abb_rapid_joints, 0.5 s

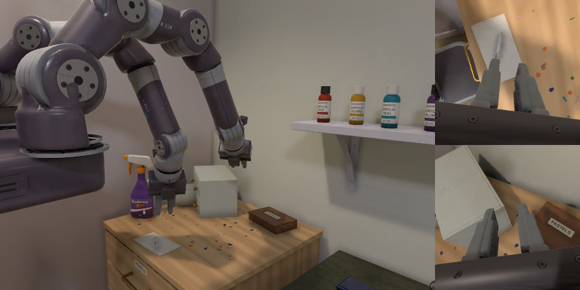R joints 0 38 45 67 -50 -30 -152, 644 -100 214, 71 39 -59, 48 -88 -1, 28. L joints -52 51 23 84 141 -40 144, 367 -53 122, 20 39 -90, 85 -52 -3, 22. Torso joints 832. Camera -141 -693 436, 74 65 -16, 66 -75 1
T_ROB_R: MoveAbsJ [-0.4,37.9,45.4,67.0,-49.7,-30.4,-151.8], vmax, fine, tool0;
T_ROB_R: g_MoveTo 28.0;
T_ROB_L: MoveAbsJ [-51.7,51.3,23.4,83.9,140.7,-39.6,144.4], vmax, fine, tool0;
T_ROB_L: g_MoveTo 22.3;
Set_torso [831.5];

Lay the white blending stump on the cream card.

Stop;
